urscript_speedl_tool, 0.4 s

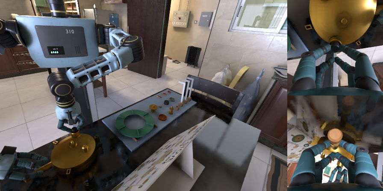R -350 484 281, 69 63 36, -66 34 67, 14, tips 19 -16 130, 19 15 130, -19 5 131, -19 -5 131. L -285 419 425, -9 98 15, -86 0 -52, 16, tips 19 16 130, 19 -16 131, -19 -7 130, -19 5 130. Base. Camera 1302, 3 51 86, 100 -5 0

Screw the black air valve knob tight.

speedl(in_tool([0.000, 0.000, 0.000, 0.00, 0.00, 0.00]), a=5) # right
rq_move(255) # right
set_thumb([0.000, 0.000, 0.000]) # right
set_index([0.000, 0.000, 0.000]) # right
set_middle([0.000, 0.000, 0.000]) # right
set_ring([0.000, 0.000, 0.000]) # right
speedl(in_tool([0.011, -0.029, -0.002, 0.33, -0.01, 1.83]), a=5) # left
rq_move(252) # left
set_thumb([0.000, 0.000, 0.000]) # left
set_index([0.000, 0.000, 0.000]) # left
set_middle([0.000, 0.000, 0.000]) # left
set_ring([0.000, 0.000, 0.000]) # left
set_base([0.000, 0.000, 0.000])
